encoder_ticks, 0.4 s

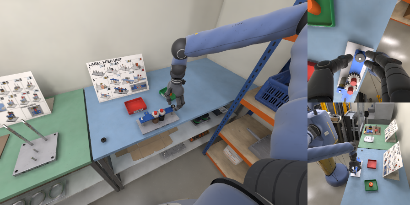R joints 117 53 -125 122 -70 6 -45, 632 -328 106, 0 0 -100, -93 -35 0, 34, tips 0 -29 176, 15 28 178, -15 28 178. Torso joints 704. Base. Camera 134 -33 674, 68 -22 -70, -32 -95 0
3379,2645,621,3439,1247,2122,1537,34,0,-29,176,15,28,178,-15,28,178,704,0,0,2048

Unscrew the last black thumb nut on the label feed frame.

3364,2656,643,3442,1232,2113,2050,34,0,-29,176,15,27,178,-15,28,178,704,0,0,2048
